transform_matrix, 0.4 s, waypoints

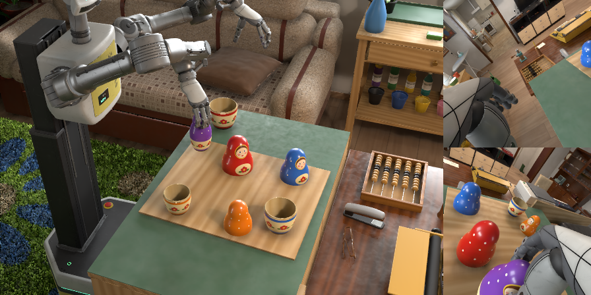R 500 -26 179, 2 1 -100, 68 -73 0, 47, tips 13 18 134, 26 80 135, 7 83 136, -11 74 131. L 582 342 315, 0 0 -100, -100 0 0, 104, tips 9 10 133, 25 -112 135, 6 -113 135, -11 -113 131. Base. Camera 1040 -1551 1297, -23 76 -61, 96 29 -1
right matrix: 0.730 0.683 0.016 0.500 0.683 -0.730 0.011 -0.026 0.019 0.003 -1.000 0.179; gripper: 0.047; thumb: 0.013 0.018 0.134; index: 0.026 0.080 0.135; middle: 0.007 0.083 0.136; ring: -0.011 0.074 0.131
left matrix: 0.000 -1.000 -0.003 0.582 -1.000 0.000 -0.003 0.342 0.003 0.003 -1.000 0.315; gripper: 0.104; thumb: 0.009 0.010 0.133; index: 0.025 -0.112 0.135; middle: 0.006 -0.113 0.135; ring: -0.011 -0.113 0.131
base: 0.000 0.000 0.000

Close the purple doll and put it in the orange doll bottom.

right matrix: 0.896 0.445 0.003 0.506 0.445 -0.896 0.001 -0.171 0.003 0.001 -1.000 0.210; gripper: 0.033; thumb: 0.018 0.056 0.123; index: 0.023 0.058 0.130; middle: 0.006 0.069 0.132; ring: -0.011 0.071 0.130
left matrix: 0.001 -1.000 -0.004 0.582 -1.000 -0.001 -0.002 0.342 0.002 0.004 -1.000 0.315
